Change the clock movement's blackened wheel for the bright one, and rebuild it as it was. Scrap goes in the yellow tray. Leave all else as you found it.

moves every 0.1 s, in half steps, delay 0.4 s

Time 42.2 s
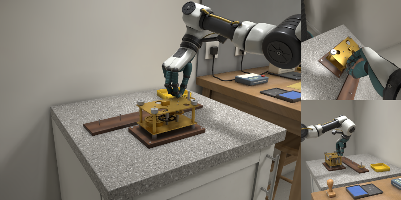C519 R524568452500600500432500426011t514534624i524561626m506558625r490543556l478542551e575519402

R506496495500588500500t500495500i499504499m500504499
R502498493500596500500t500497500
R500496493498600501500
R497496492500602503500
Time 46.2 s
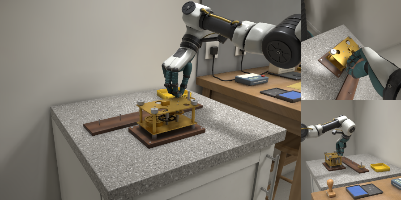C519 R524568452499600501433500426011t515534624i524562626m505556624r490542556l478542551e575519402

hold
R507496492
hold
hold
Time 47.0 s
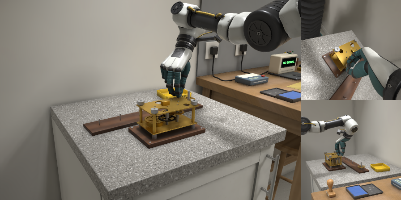C519 R524568452499600500443500418011t515533624i524561626m505556624r490543556l478542551e569513403

R508498494497590500500t501495500i499504499m500503499
R505498494497598500500
R501498494498602501500t500498500i500502500
R501496494498604501500
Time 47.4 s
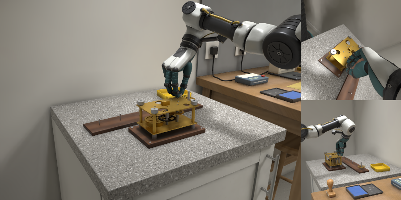C519 R524567452501600502416501446015t515532624i525564626m505560625r490543556l478542551e586525401

R498496494500604503500
R499496496501604502500m500498499
R499498496500610500500m500498499
R499498496500618500500
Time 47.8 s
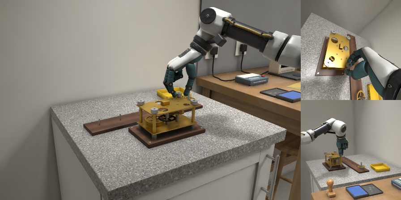C519 R525568452501600500400501507022t515528624i524567626m505563625r490543556l478542551e605532397

R498498497500624500500
R498496497500628500500
R498496497500630500500
R498496497500630497500i499499500m500503501r500499502l500499503
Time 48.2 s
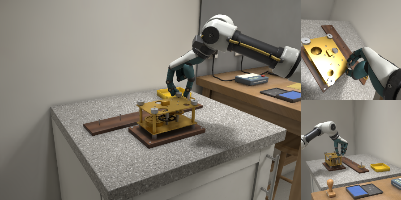C519 R525568451500600499428501570021t515528624i525567626m505561624r490543556l478542551e603542388

R498498497500630497500m501504501r500498506
R498496497500626497500t500505500i499493499m501498501r500497510l501498508
R499496496500606497500l501498506
R499494496500576497500t500505500i500494500
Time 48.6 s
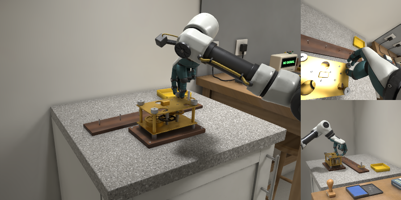C519 R525567451499600499503501600021t515528624i524567626m505561624r490543556l478541552e581547377

R502496496500522497500t500499500i500496500m500495500
R502496496500470500500i500501500m500495500
R502496496500422500500t501505499i500498499m500499499
R502496496500392500500t501511498i499497499m500500499r500501498l500500499
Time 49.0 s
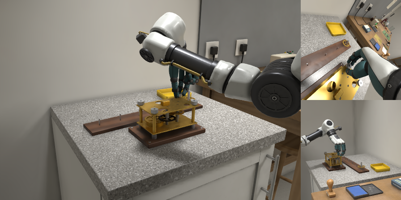C519 R524568451499600500566501575015t514531625i524561625m506560625r490540566l479539559e563540376

R500496497500376500500t501512497i499495499m500500499r500500497l501500497
R502496499500372500500t500509497i499494498m500498499r500500497
R502496499500374500500i499492498m500497499r500500497l501501497
R500496497501374502500t500509497r500500497l501500497
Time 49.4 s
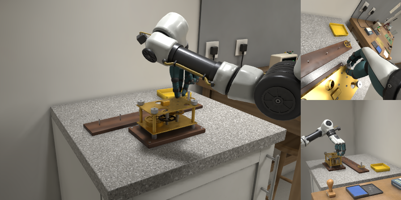C519 R525568451500600499534501594014t515532625i524561626m506558625r490540566l479539559e572545375

R500496497500374503500t500511497i498491497m500496498r500500497l500500498
R499496496498376501500r500500497l500500498
R501496494498384501500t501510497r500501497l500500498
R501496494498392501500l500501498
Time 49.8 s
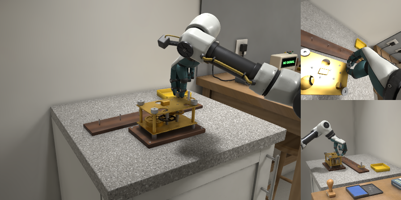C519 R525568452501600500444500583012t515533624i524562626m506558625r490540561l479539555e595546382

R502496496498398501500
R503496498497398500500r500501498l500501499
R503496498497398500500
R502496496497400500500
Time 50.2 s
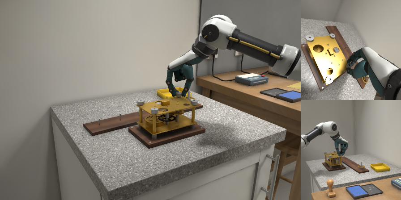C519 R525568452501600501405501531012t513534624i524562626m507559625r490541558l479539553e607535394

R502496496497402500500t503509498r499501499l500501499
R504496495499408498500
R504496495499418498500t503508498r500502499
R504494495499434498500
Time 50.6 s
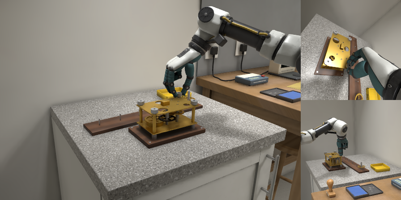C519 R524568452500600501406501466012t513534624i524562626m507559625r490541557l479540552e594528400

R505490494499462498500t503510497
R505484494500484500500
R506480495
R506476495
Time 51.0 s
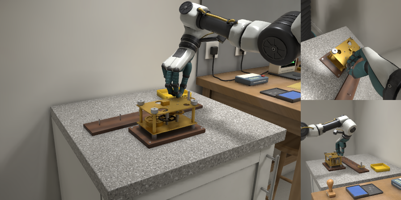C519 R524568452500600500437500423012t514533624i524561626m507559625r490543556l478541551e573516403

hold
Rt502508498i499493498m499498500
Rt502507498m499499500
hold
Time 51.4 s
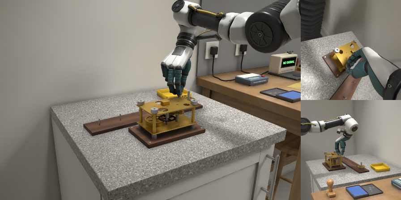C519 R525565452500600500443500418012t514533624i524561626m507558624r490543556l478541551e570514403

hold
hold
R502494493
hold
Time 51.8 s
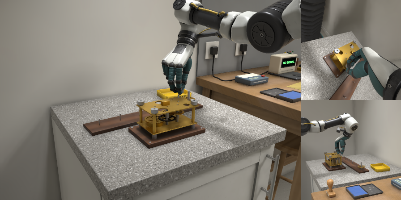C519 R524565452500600500442500418013t515532624i524561626m506558625r490543556l478541551e570514403

R502494493
hold
hold
R492488489500510500500
R483480480502520499500
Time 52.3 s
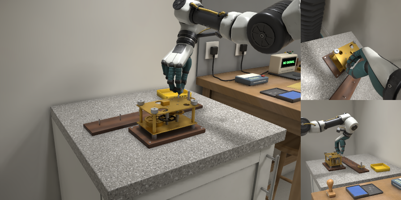C519 R524564452500600500442500418013t515532624i524561626m506558625r490543556l478541551e571514403

R471482471502530499500
R467490465500536500500t501508498r499500501
R460496463500542500500
R459496461500544500500
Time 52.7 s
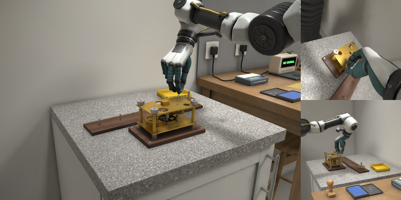C519 R523563450500600500438500422013t515532624i524561626m506558625r490543556l478541551e573517402

R459496461501542502500
R460496463500542503500
R460496463500542503500
R460496463498542501500
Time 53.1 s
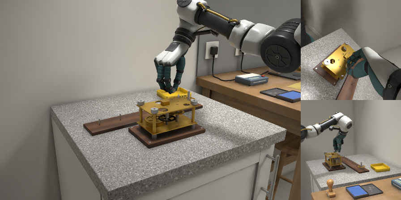C519 R516562444501600501420501440012t514532624i524561626m506558625r489543557l478541551e580526399

R460496463500542500500
R457496462500542500500
R457496462500542500500
R457498462500542500500
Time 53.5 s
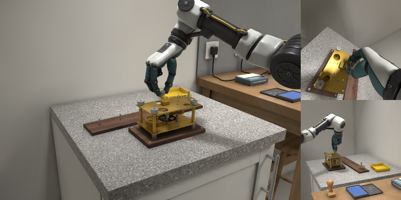C519 R508562437500600500407500464012t514532624i524561626m506558625r489543557l478541551e583534394

R460498463500542500500
R460496463502542499500
R460496463502542499500
R458496464500542500500
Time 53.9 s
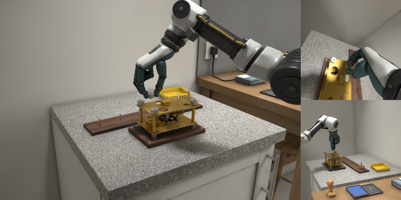C519 R500562431500600500400500492012t514532624i524561626m506558625r489543557l478541551e579540386

R458496464501542502500t501508498i499492498r500500499
R458496464501542502500
R460500463502542499500t501509498m501498499
R460506463502542499500
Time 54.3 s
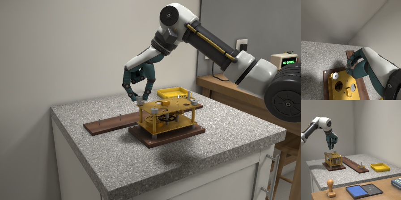C519 R492562424501600499402501520012t514532624i524561626m506558625r489543557l478541551e571545374

R460522463502540499500
R461542464500538500500t502510497i498493497
R474570475500528500500t502509497
R487592485500516500500t502508498i498494498m500499500
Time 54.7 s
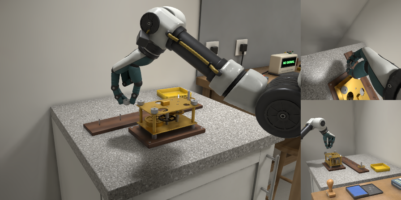C519 R484563418500600499411501546012t513532624i524560626m506558625r490543556l478541551e561547361

R496598495
R500586497t502509498i499493498
R500564497t502510497i499492497m499497498
R502544496t502508498i499494498m499498499
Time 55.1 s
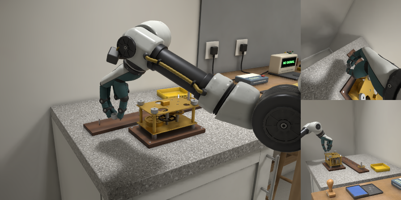C519 R478575413500600499422501562012t513532624i524560625m507558625r490543556l478541551e558548351

R500522497t501502500i499498500m500499500
R500508497t500499500i500501500m501502501
Rt500497500i500503500m501504500
Rt500495500i500506500m500506500
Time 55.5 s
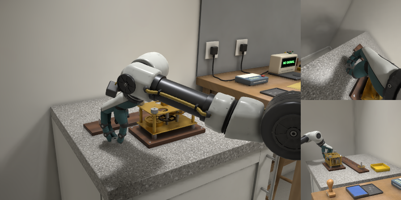C519 R478589413500600499422501563012t514533624i524560625m506558625r490543556l478541551e560550350

Rt501492500i499509500m500510500r500498503l500500503
Rt501492499i500508499m500507500r500499503l500499503
Ri500506499r500498507l501498506
Rt501500500i500502500r500500504l500499503
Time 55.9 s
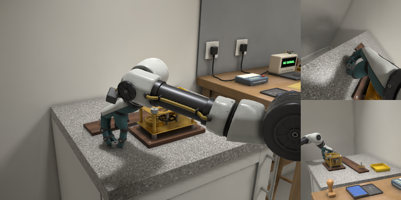C519 R478591413500600499422501563019t514529624i524563626m507562625r490543556l478541551e560550350

Ri500499500r500500504l500500502
R500498500t500502501i500497501r500500502l500500502
Rr500500502
Rt500502500i500501500r500499503l501499503
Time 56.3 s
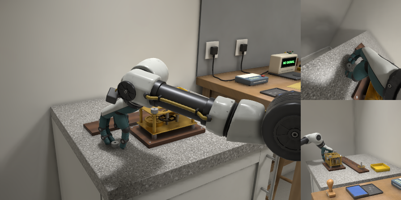C519 R478591413500600499422501563033t515522624i524572625m507568625r490541562l478540556e560550350

Rt500507498i500498499m499498499r500499501l501500501
Rt501509498i500497499m499496499r500500497l501500498
Rt500499500i500499500m500501500r500500501l500500501
R500484497t500496501m500502501
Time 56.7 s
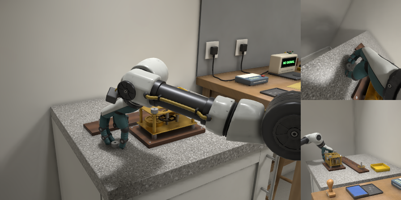C519 R478591413500600499422500563031t515524625i524569626m507569625r490541565l478539558e560550350

R502460496r500500502l500500502
R500428497
R500406497
R507398500502506499500
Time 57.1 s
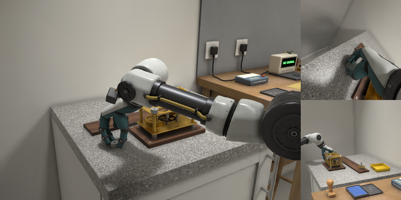C519 R478591413500600499422501563027t515527624i524568625m506568625r490541566l478539559e560550350

R521398505502514499500
R546414516500534500500t500503500i500499500m500499500
R580438528500556500500t500508499i500497500m500497499r500500498l501500498
R609468539500574500500t500503500i500499500m500499500r500499500l501500500
